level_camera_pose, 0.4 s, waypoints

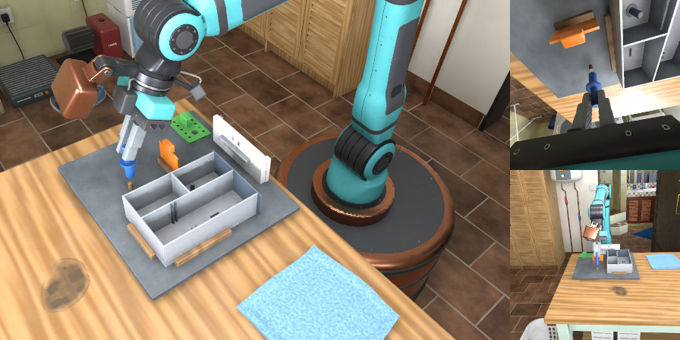R -184 552 590, -35 90 -26, 60 0 -80, 12. Camera 659, 4 70 71, 100 -6 0
R454638398465590474560500420012

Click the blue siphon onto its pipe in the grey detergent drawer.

R472624395467590471567500425000
